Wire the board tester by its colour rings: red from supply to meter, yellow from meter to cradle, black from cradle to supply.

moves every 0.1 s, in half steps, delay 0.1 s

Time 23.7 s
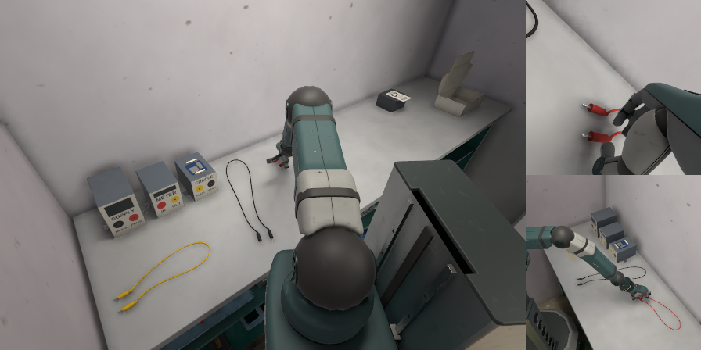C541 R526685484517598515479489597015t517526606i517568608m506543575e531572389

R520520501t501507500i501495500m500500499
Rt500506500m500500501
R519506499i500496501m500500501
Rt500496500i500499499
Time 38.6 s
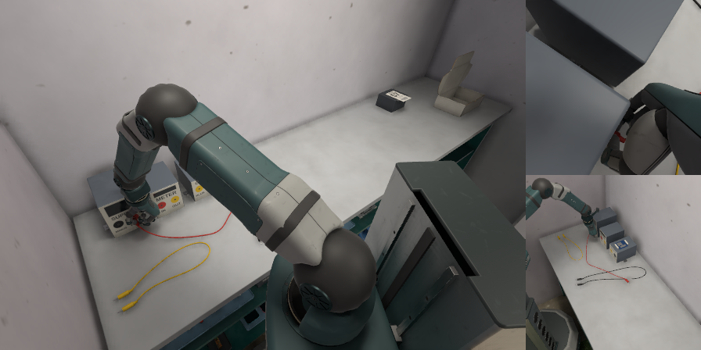C541 R401676392440577478565563542000t514537606i519557608m506545562e468555352

R494498520
hold
hold
R499498511499500502500t506515491i504484490
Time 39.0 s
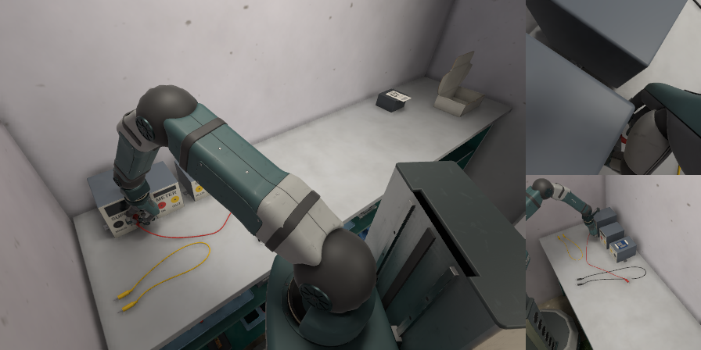C541 R401676393440577478565563542000t513537605i518557608m506545562e468555352

R504498505t502505497i501494497
R504500505497500501500t500499500i500501500
R504500502497498501500t500497502i500503500
R507500495496494498500t500497500i499504499
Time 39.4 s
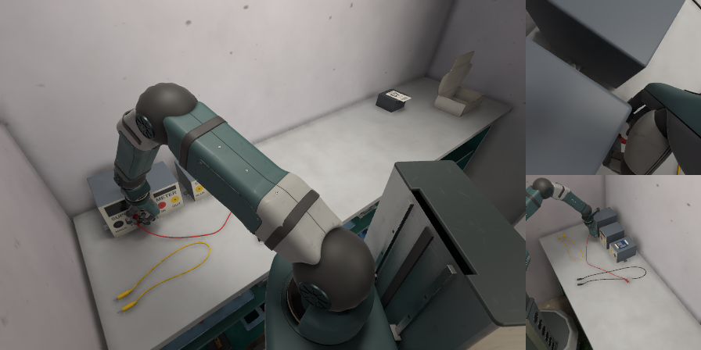C541 R401676393439577479565563541001t512536605i518557608m506545562e469554352

R514500487494490494500
R518500483491488491500i500502500
R517500484493490492500
R512500490496494495500t503500500i500501500m500499505
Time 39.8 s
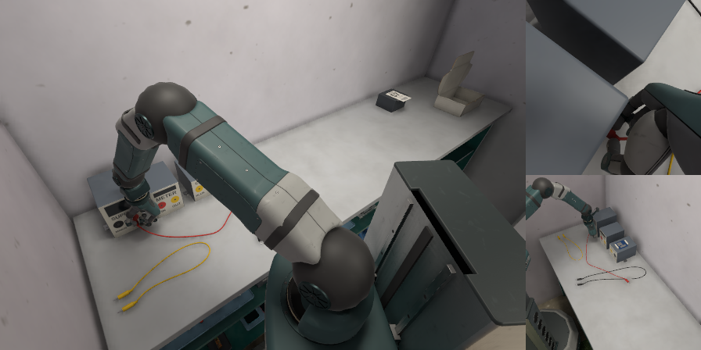C541 R403676390445579472566561544005t512533605i518561608m506545562e469553351

Rt504500501m500498507
Rt504499501m500499508
Rt503504501i500495500m500500508
hold
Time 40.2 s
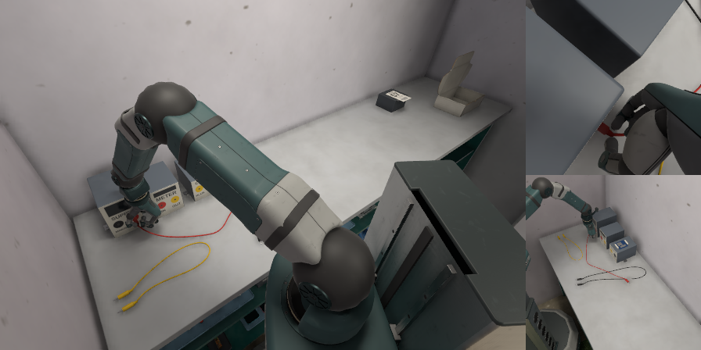C541 R404676389447579470566561545005t516533606i518562608m506543569e469553351

hold
Ri501495500
Rt500501500i500495500
Rt500501500i501495500
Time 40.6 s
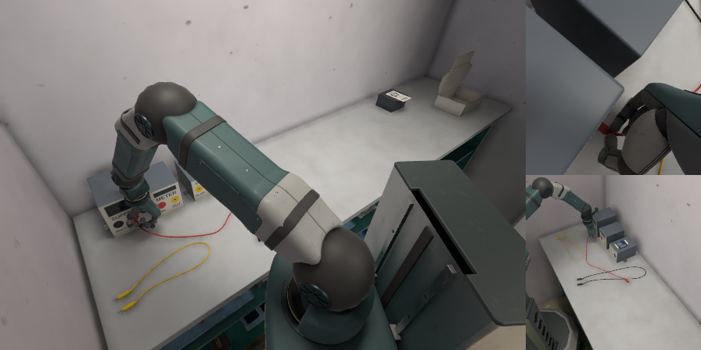C541 R404676389447579470566561544000t518537607i519556608m506544574e469553351

Rt500498499i500499499
Rt501508495i502491495m500500498
Rt502517489i503484489m500500497
Rt503522486i504480485
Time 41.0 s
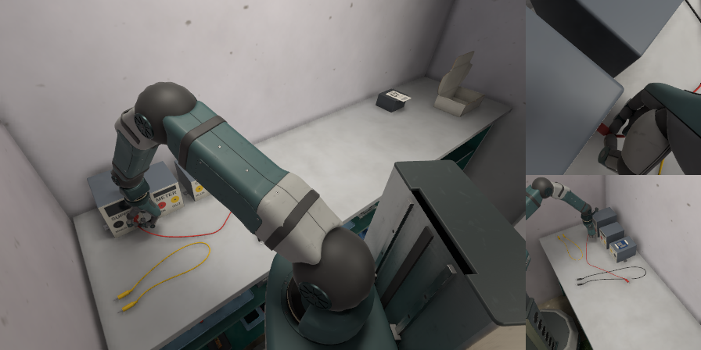C541 R404676388447579470566561544000t517536606i519553608m506544574e469553351

R502502501m500500497
R499502506m500500497
R497500510t503522485i504480484m500500497
R493500514499500502500m500500497
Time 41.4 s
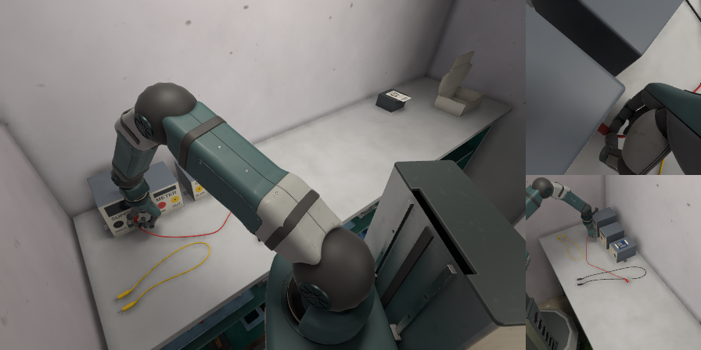C541 R404676389447580470566561545000t517538606i519552608m507544569e468554351

R491500518t504522485m500500497
R489500521
R487498525i505479484m500500497
R483498527
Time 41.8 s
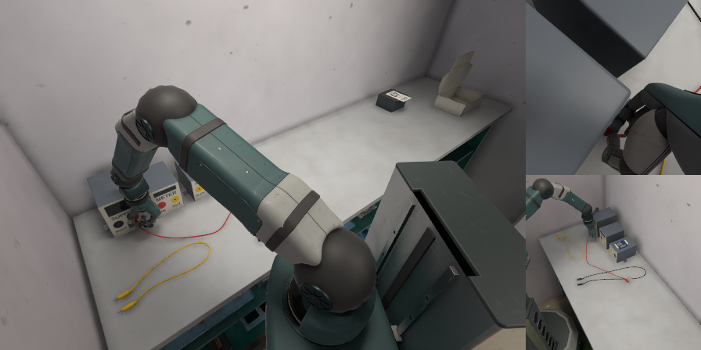C541 R404677389448580470566560544000t515539606i519553608m507544566e468555352

R480498530
R484500526i505479483m500501498
hold
hold
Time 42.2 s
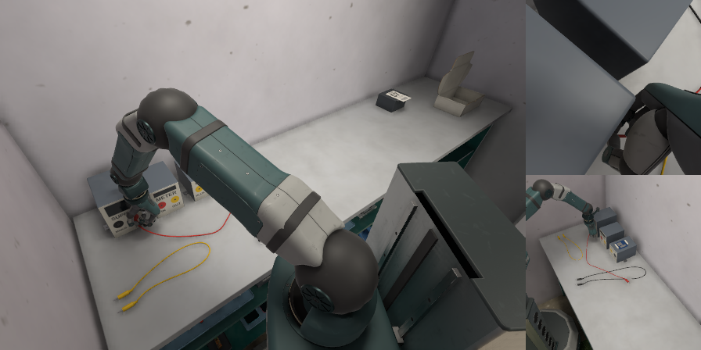C541 R403676390448580470566560544000t515539606i519553608m507545563e468556352

R490500519499500502500
R494500511
R499500506497500501500t505515491i503486489m500500502
R502500501t504502498i501500496m500499503
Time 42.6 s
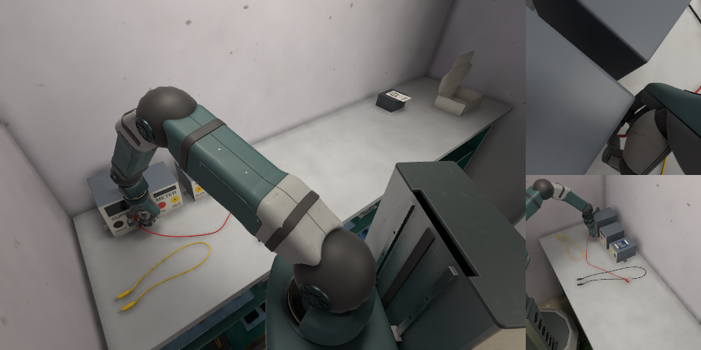C541 R403676390448580470567560544000t515539606i519552608m507545563e468555352

R502500501t503492501i499511499m500499509
R502500501499498502500t502489502i498513500m500499509
Rt502488503i498513501
Rt501493500i499505500m499500504
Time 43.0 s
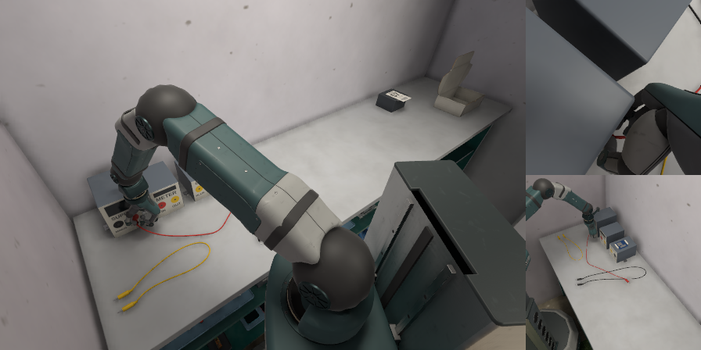C541 R403676390448580470567560544007t517531607i518563608m507544572e468555352

R503502499t500499499
R503502499i500498500m500500501
R504502500t499502499
hold
Rt500501500
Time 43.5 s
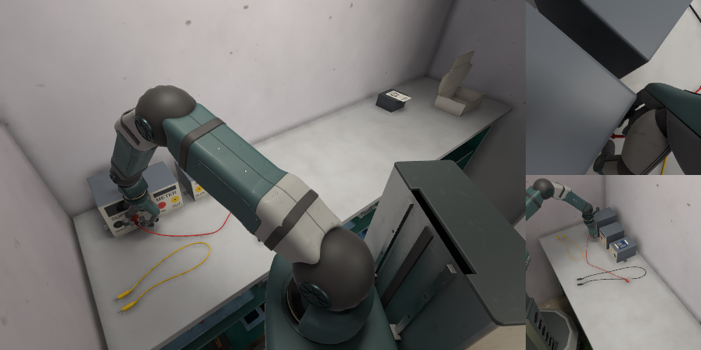C541 R403676390448580470566560544011t517529606i517565608m506544574e468555352

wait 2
R515482497
R527462492t500498500i500502500
R539450482
R547450480499498502500
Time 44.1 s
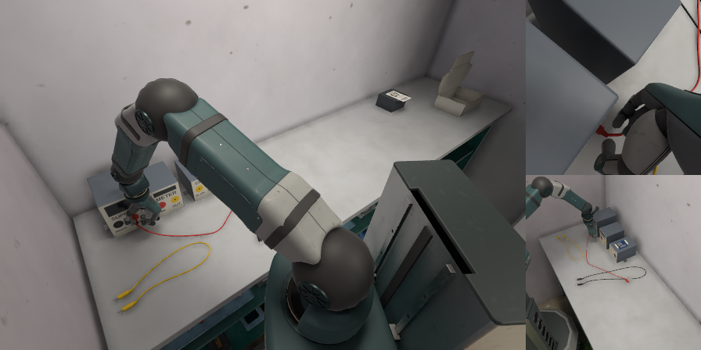C541 R407671388448580470566560544011t517528606i517566608m506544574e472547350

R568458509503492506500
R590470543509486509500
R604476560511484510500
R608478561513482509500
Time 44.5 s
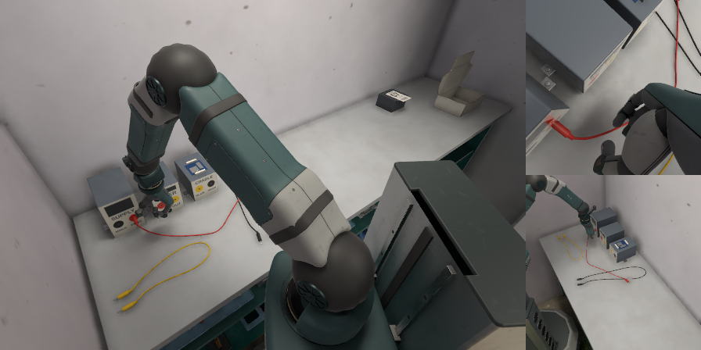C541 R422663392446579470560561552013t517527606i517567608m506544574e483536351

R606480565516480508500
R605484571519476508500
R604488582522472505500
R599492591526468502500
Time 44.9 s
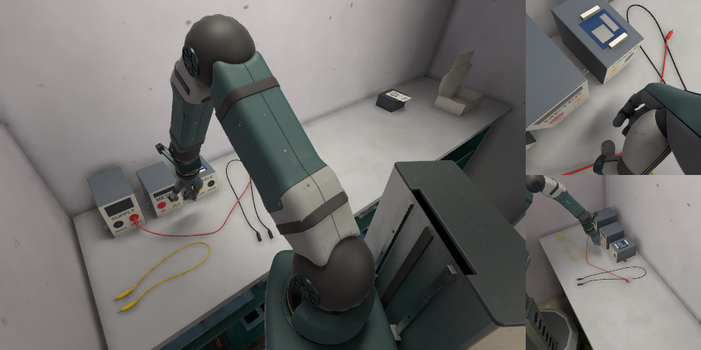C541 R442658406447581473548555569013t517527606i517567608m506544574e495530356

R594496595530464500500
R594498597532462494500
R598498597531464492500
R602500594532464487500
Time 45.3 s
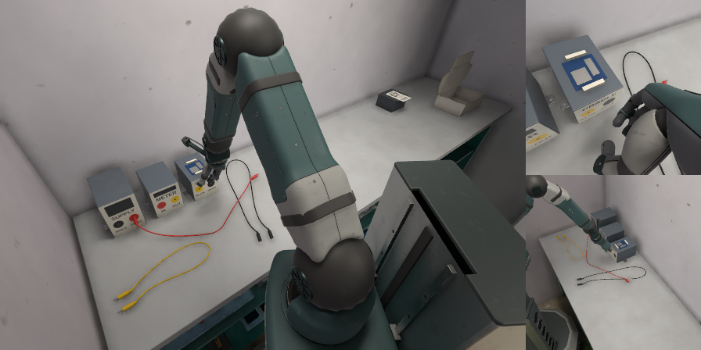C541 R457657422455587478531538587013t517527606i517567608m506544574e502531361

R605500587533466484500
R610502583533466481500
R611504581532468478500
R609510580531470476500
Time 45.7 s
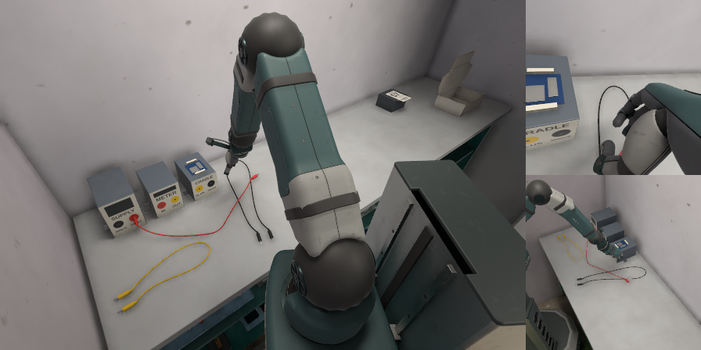C541 R475657440471595491511513599013t517527606i517567608m506544574e510534367

R606518581529472475500
R604524582527474474500
R599530582526476473500
R596536584524478472500
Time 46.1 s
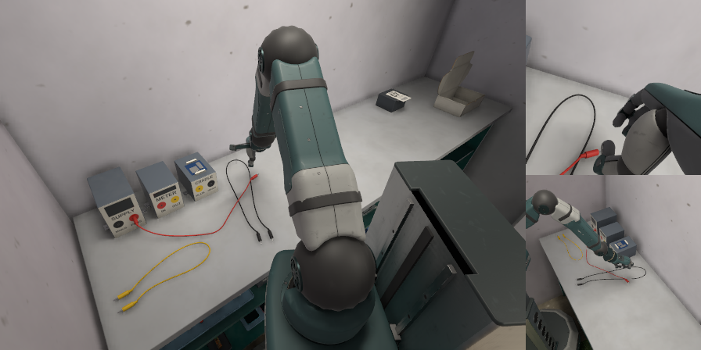C541 R495661460494599510489489599013t517527606i517567608m506544574e519543376

R590542586521480473500
R586548586520484475500
R582552584518486475500
R575552580517486477500
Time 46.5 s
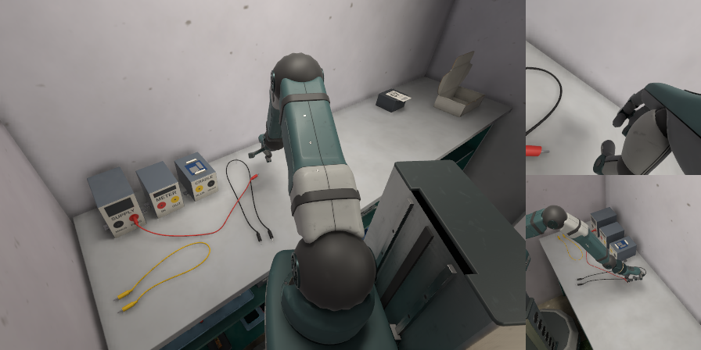C541 R510670478512596525473479594013t517527606i517567608m506544574e524559385

R565542566512488481500
R552532548509492487500
R538518527
R525508509503498499500
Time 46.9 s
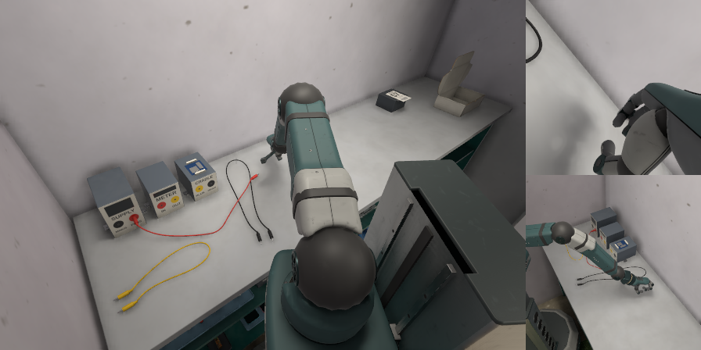C541 R519678491523591533464476590013t517527606i517567608m506544574e527572389

hold
hold
R520494483497498501500
R520484463496496500500
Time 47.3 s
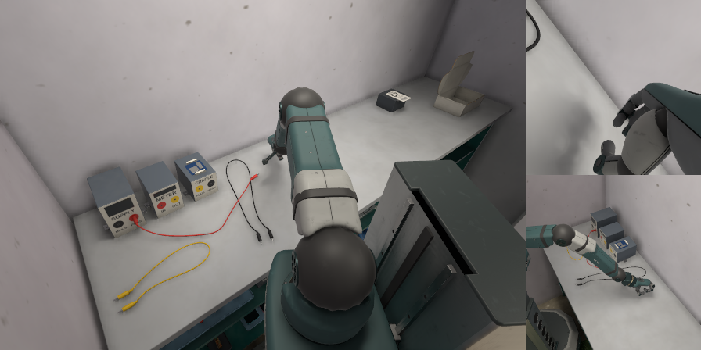C541 R519678491523591534464476590013t517527606i517567608m506544574e527571389

R518474440494496499500
R519474422492494498500
R519476408488494496500
R519480399488492496500
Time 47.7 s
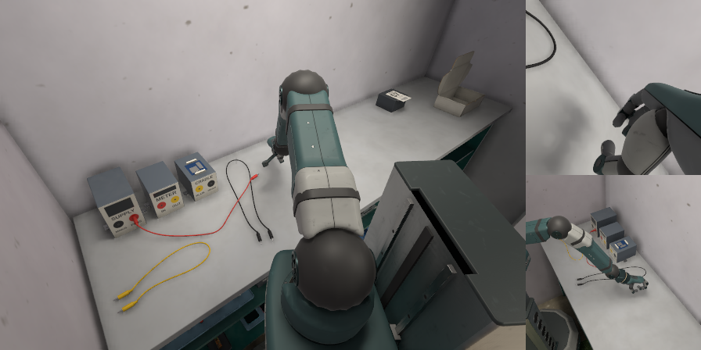C541 R519673480525592531462480590013t517527606i517567608m506544574e527560385

R519490395487492495500
R522498399486494497500
R522504416488494498500
R523506440492494498500
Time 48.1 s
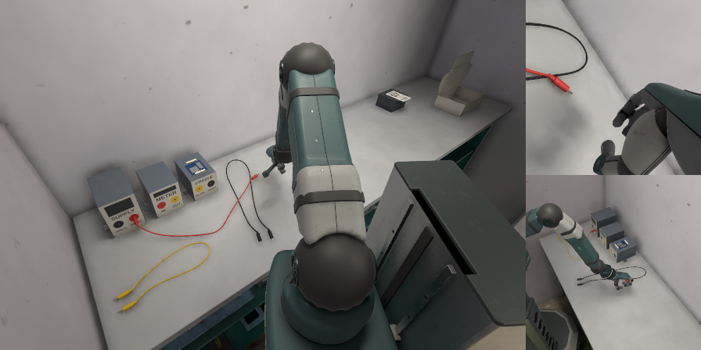C541 R519670455527593524457490590013t517527606i517567608m506544574e526544378

R522506467
hold
hold
R524502501
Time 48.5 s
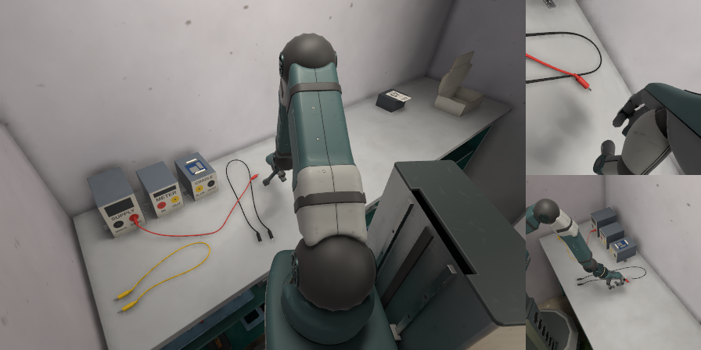C541 R518671449528593522455493589013t517527606i517567608m506544574e526543377

R521502502t500505500i500495500
R507498513503500506500
R488498523506500510500i500495500
R469504533510500515500i500495500
R456510540511500517500t500501500i500495500
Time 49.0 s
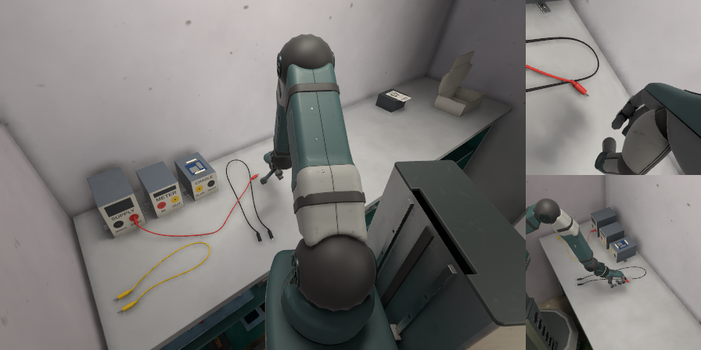C541 R513671452525594525456488589006t517532607i518562608m506544574e523545378

R452522540513500518500t500501500i500495500
R455532537511500517500t500503500i500495500
R466536530508498515500t500503500i500495500
R482530522505498512500t500504500i501495500
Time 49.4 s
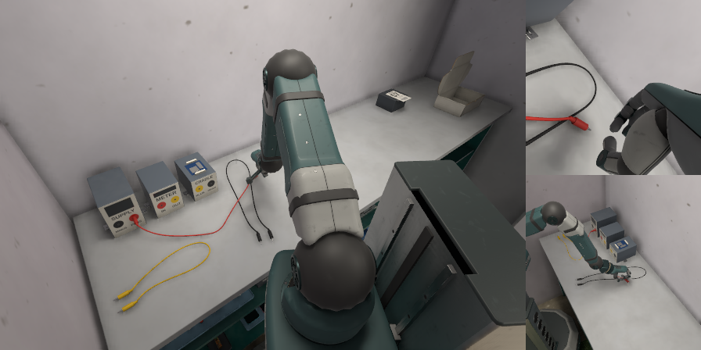C541 R501675459515594531459477588002t517533607i518557608m507544574e518552381

R501516512t500503500i501495500
R513506505503498504500t500503500
Rt500503499i500498499
Rt500504499
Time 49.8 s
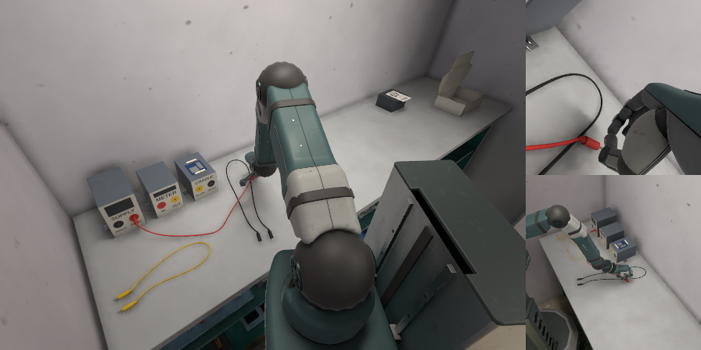C541 R495678461511593534460472588000t517537607i519551608m507544574e515557383

R520502504497498501500t500505500
R520508506488498498500
R519514508479498498500t500501499i500498499
R518520509472500497500t501501498i501497498m500500497
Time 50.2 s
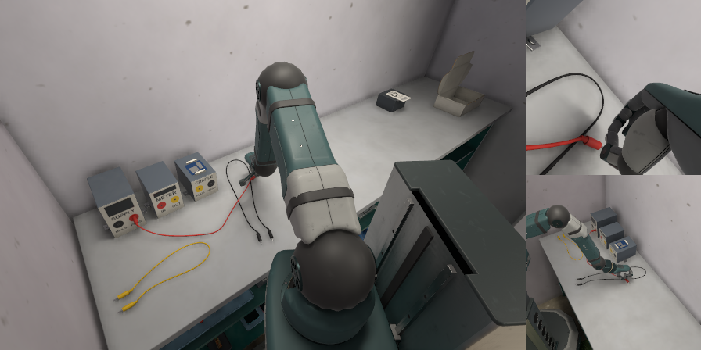C541 R495679462512594531460476588000t517540607i519552608m507544574e515557383

R518524509472500497500
R519526508480498499500m500500497
R520524504489498499500i500498499m500500498
R521516502t500498500i500502500m500500499
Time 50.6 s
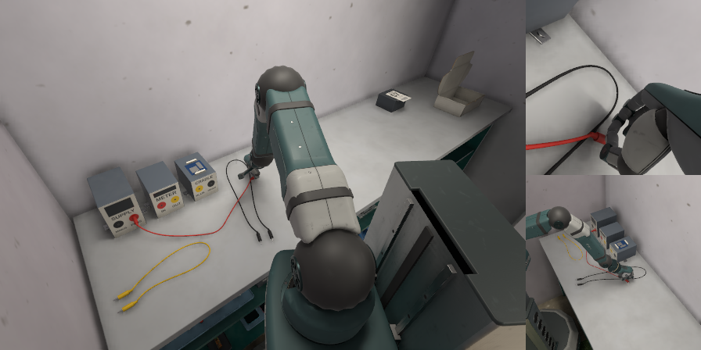C541 R495685462515598513460494591000t518540606i520551607m507544571e515560384

R520508504t500492502i499510501m500500502
R520508504t500489500i498515500m500499503
R520510504t500489500i498513500m500500503
R520512501t500489502
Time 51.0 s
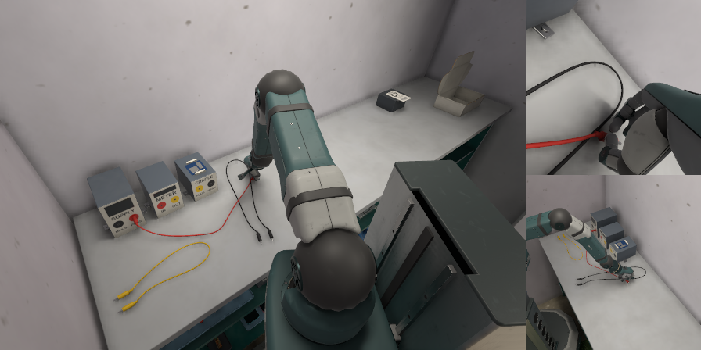C541 R495686462515598512459495591005t517533605i518562608m507543573e515562384

R520512504t500501501i500495500
R520510504i500495500
R520510504t500508500
R520508504t500504500i500495500
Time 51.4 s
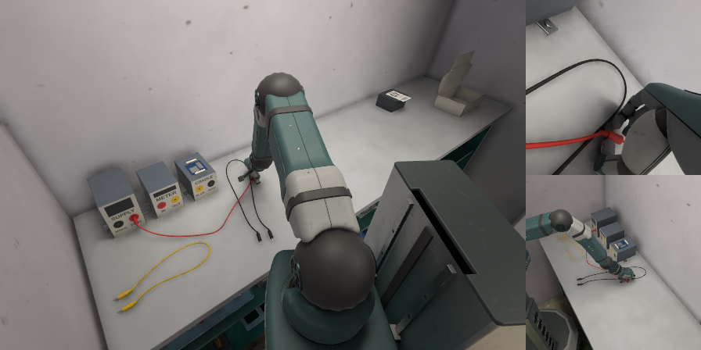C541 R495688462515598512459495591007t517531607i518561608m507544574e515563385

hold
Ri501495500
Rt501500498i501498498
Rt501506496i501494496m500500497
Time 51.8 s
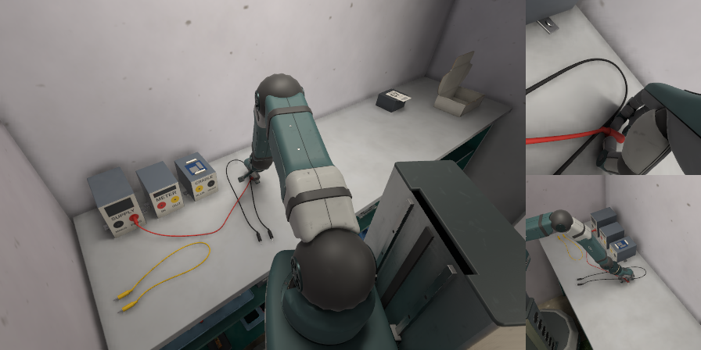C541 R495688462515598512459495591003t517533607i518558608m507544574e515563385

Rt502511493i502490493
Rt501511494i502489494m500500497
Rt501512495i502488494m500500497
Rt501509497i502489495m500500497
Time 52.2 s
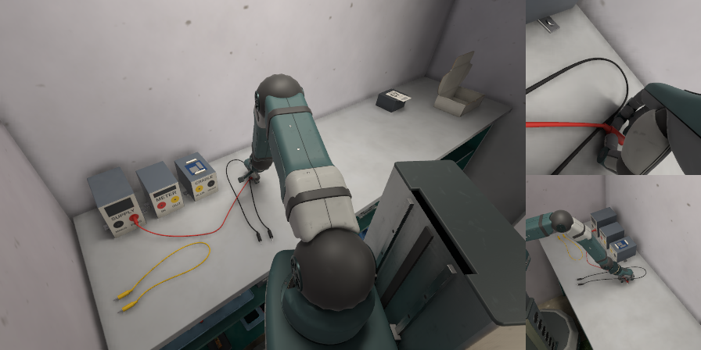C541 R495689462515598512459495591000t518536604i519557607m507544571e515564385

Rt500508498i500490496m500500497
Rt501510496i498489494m500500497
Rt501511495i501487493m500500497
Rt502512494i503487492m500500497
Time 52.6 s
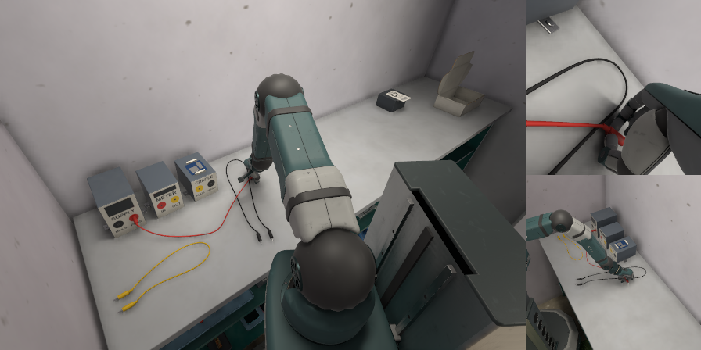C541 R495689462515598512459495591000t518536605i519556608m507544567e514563385

Rm500500497
Ri501487492
hold
R521492502t502517490i504482488m500501499
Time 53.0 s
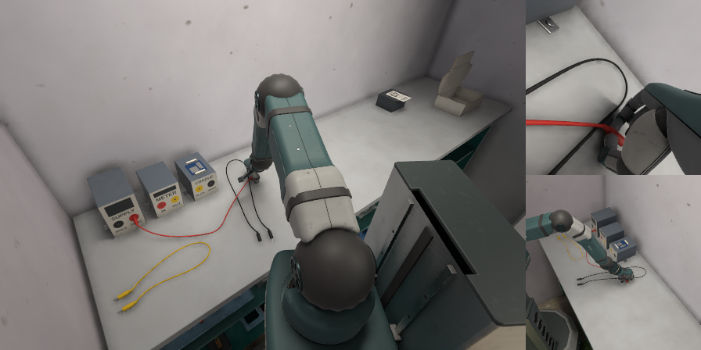C541 R495689462515598512459495591000t518536605i519556608m507544564e515563385

R520468501t502519488i504481486
R514446494500496500500t501516491i503483489m500501499
R509434480496490498500t501512495i503487492m500501498
R498430461492484494500t500508497i502490495
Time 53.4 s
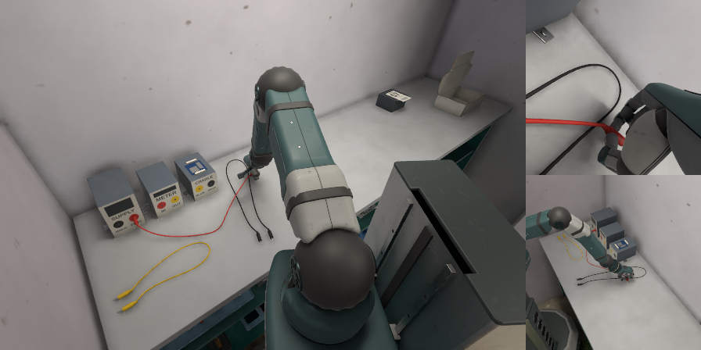C541 R494681460516598512458496591000t518536605i519556608m507545563e514554381

R486428441489476487500t501510495i503488492m500500499
R477428424486468484500t501513493i503486491m500500501
R467432417483460480500t502515492i504484489
R454446419482452479500t502517490i504483487
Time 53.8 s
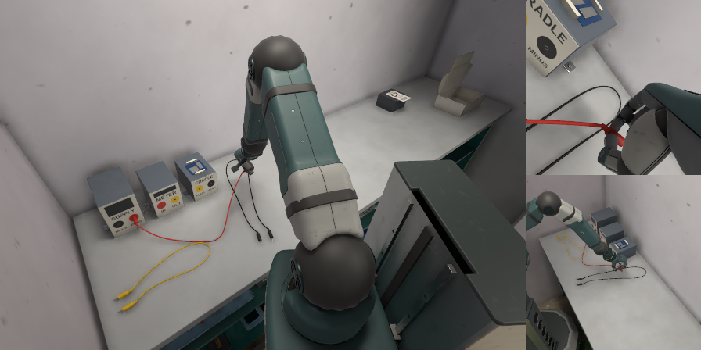C541 R486665446525597509442508581000t518536605i519556608m507545562e511537370

R441464424479446475500t502519489i504481486
R432480428477440474500t502519488i505480485
R429492433477438474500
R430500436477436474500
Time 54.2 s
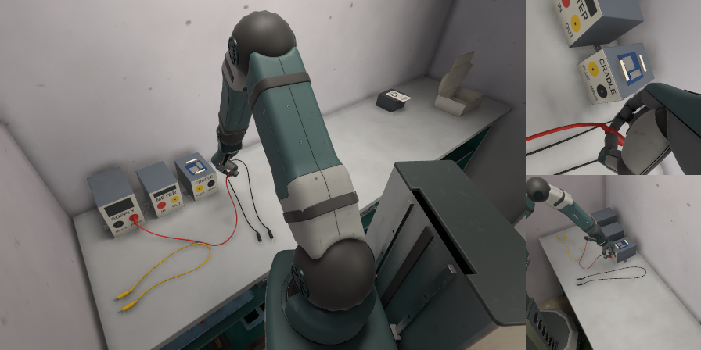C541 R473658430538592508421528555000t518536605i519556608m507545562e505532363

R429504433476436476500
R427508432478436477500
R424514435479436480500
R415526442481438481500
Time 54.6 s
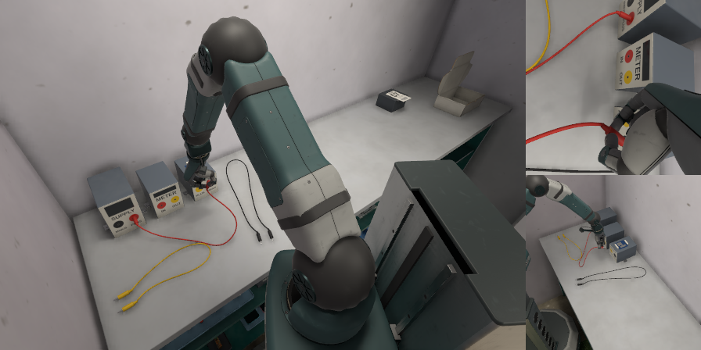C541 R455658414551584518414552503000t518536605i519556608m507545562e491535358

R405542450480440483500
R403554458482446483500
R407560467486454488500
R425558479489464492500
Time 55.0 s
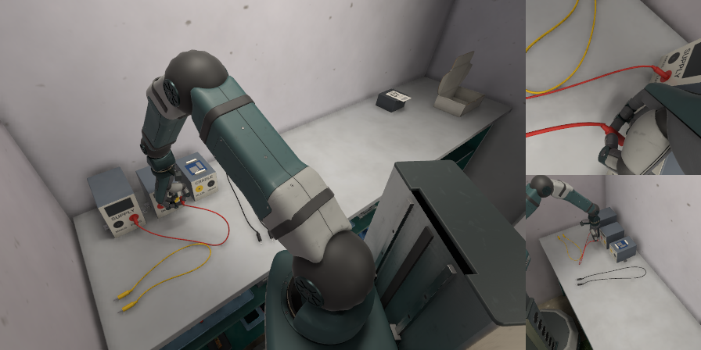C541 R437665405553580528428560466000t518536605i519556608m507545562e479546357

R453554495493480496500
R479542505
R495522504
Rt502517490i505481486
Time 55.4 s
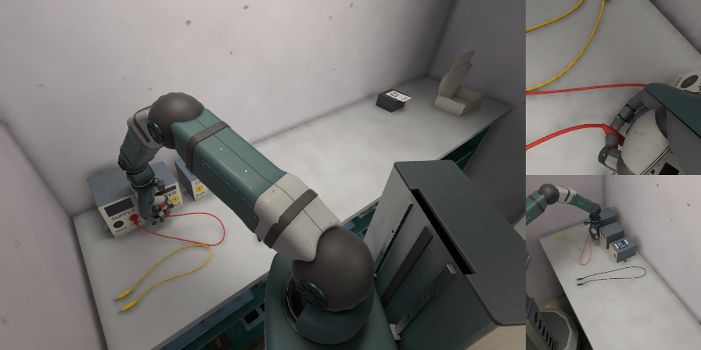C541 R425677403552579533438562451000t518536605i519556608m507545562e469562358

Rt501514493i503484489m500500499
Rt501510496i503487492m500500498
Rt500507497i502490494m500500499
Ri502490493
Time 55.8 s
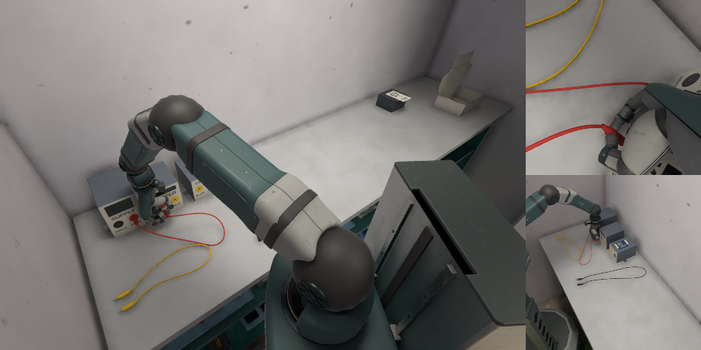C541 R425677403552579534438562452000t518536605i519556608m507545562e470562358

Rm500500501
hold
hold
hold
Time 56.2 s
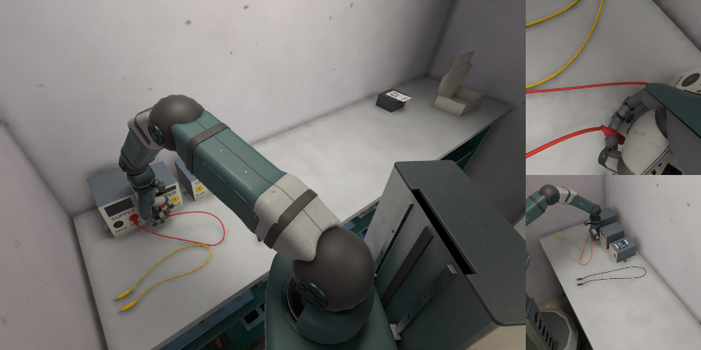C541 R425677403552579534438562452000t517535606i521556608m507545562e470562358

R500490504502504505500
R498482512506506510500
R497486514504506509500
R495498513
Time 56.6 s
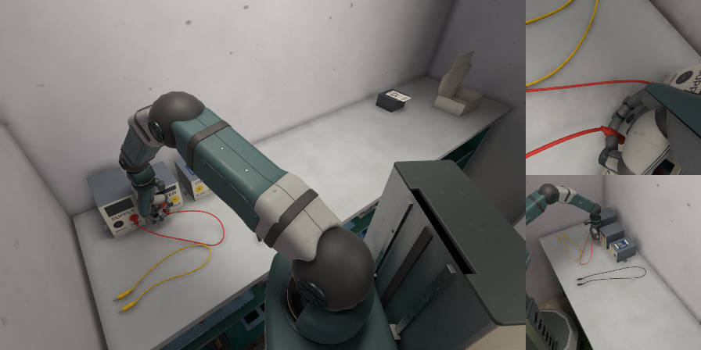C541 R424674405550579535434561455000t517535606i521556608m507545562e471559358

R494502511
R496504507501500503500
R500504504504500509500
R500506504510498515500t502510495i500490493
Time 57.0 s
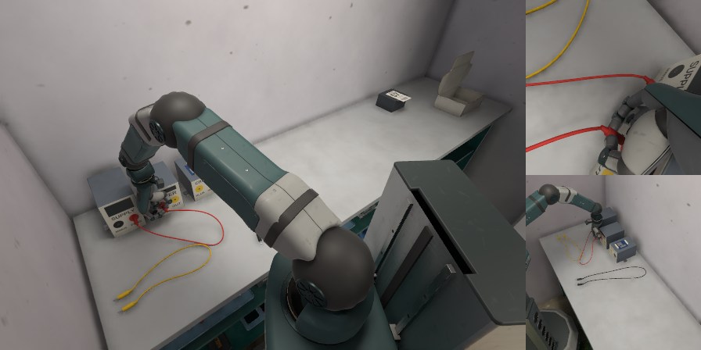C541 R423675407549580535433560457001t517535606i521556608m507545562e471560358

R497508505511498517500t502512494i501488492
R496506507511500517500t502515492i502486490m500500501
R501502507507500513500t502516491i504484489
R503500508t502518490i504482487
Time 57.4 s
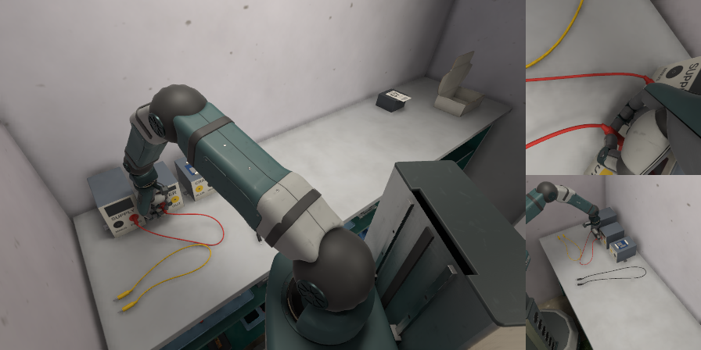C541 R422676407542581542428557461000t518535605i519556608m507545562e471556357

R503500506t502519489i505480485
hold
hold
R505500503t501515492i503484489
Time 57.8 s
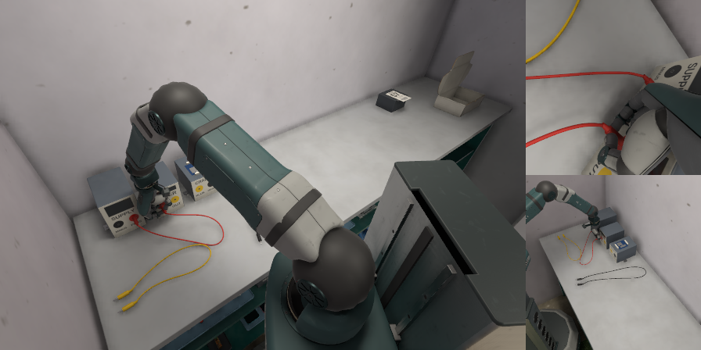C541 R421676407540581543427557462000t518536605i519556608m507546563e472556357

Rt500505498i501494497
Rt500499500i500501500
R508500502497500501500t500497500i499503500
R511500497493496496500t500496501i499503499
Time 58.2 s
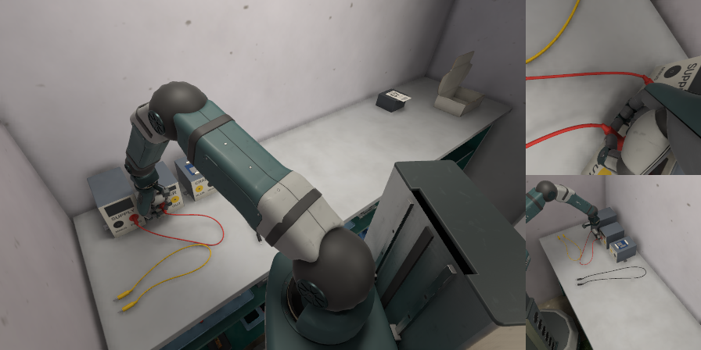C541 R421676407540581543427557462003t518534605i518558608m507546563e472555357

R512502490491490491500i500502499
R513502489489488490500t500499500
R513502489489490490500i500502500m500499505
R509500491492494494500t500501500m500498507
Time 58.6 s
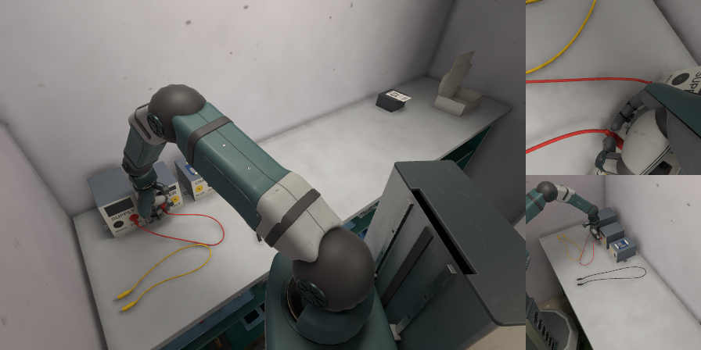C541 R423676405544580541435560454006t518532606i518560608m507545564e471557357

Rm500498507
R504502500m500500506
Rt499505500i500495500m499500505
hold
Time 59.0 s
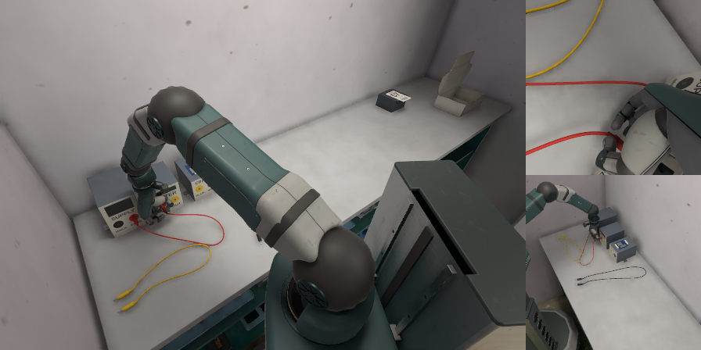C541 R423676404544580541436560452005t518532606i518561608m507544572e471557357

Rt500504500
Ri500495500m500500501
Ri500495500
Rt500501500i501495500
